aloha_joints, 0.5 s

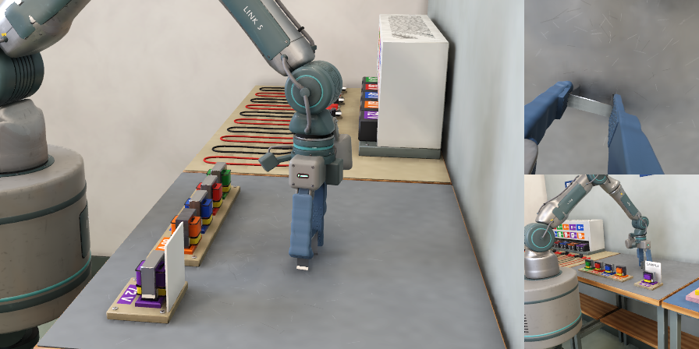R joints 34 44 95 0 40 -1, 518 -334 28, 1 -1 -100, 55 83 0, 60. Torso joints 163. Camera 152 -1392 481, 25 92 -29, 97 -26 0
[0.602, 0.762, 1.663, 0.005, 0.699, -0.021, 0.66, 0.163]

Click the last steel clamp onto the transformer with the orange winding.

[0.602, 0.695, 1.680, 0.004, 0.751, -0.039, 0.34, 0.163]
